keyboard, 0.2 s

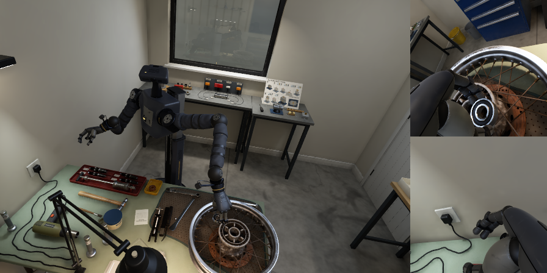R -682 903 1207, -27 57 -77, -94 0 33, 47, tips 15 16 124, 24 77 125, 6 78 125, -10 40 66, -21 39 60. L 164 939 731, -1 100 0, -48 -1 88, 40, tips 15 -18 124, 24 -73 125, 6 -73 125, -10 -43 56, -22 -42 51. Base. Camera 1157, 6 54 84, 99 -11 0

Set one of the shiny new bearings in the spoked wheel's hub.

L> d47 f5 s9 q8 x15
